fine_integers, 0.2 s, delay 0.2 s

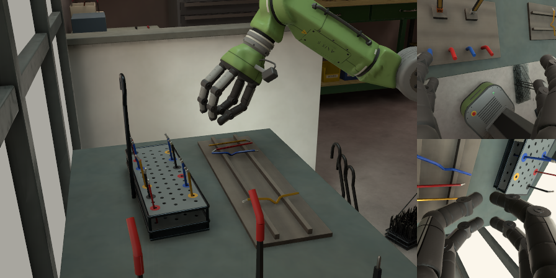R 440 -540 99, 52 -27 -81, 82 -9 56, 8, tips 18 -12 147, 18 12 147, -18 12 147, -18 -12 147. L 601 38 140, 11 -58 -81, -59 -69 41, 126, tips 18 74 147, 18 -74 147, -18 -74 147, -18 74 147. Base. Camera 1067 92 394, -65 -67 -37, -71 70 -3
43986,-53998,9876,19514,16338,3207,779,1816,-1188,14715,1842,1191,14680,-1842,1182,14687,-1842,-1191,14667,60125,3771,14034,24459,-7542,3939,12610,1842,7401,14657,1842,-7409,14653,-1842,-7409,14653,-1842,7409,14653,0,0,0

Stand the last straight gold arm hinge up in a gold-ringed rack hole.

40367,-54206,8483,10253,22224,-481,723,1817,-1184,14719,1842,1180,14683,-1842,1170,14691,-1842,-1180,14671,60142,3737,14026,24462,-7540,3939,12610,1842,7402,14656,1842,-7410,14652,-1842,-7410,14652,-1842,7410,14652,-4,1,0
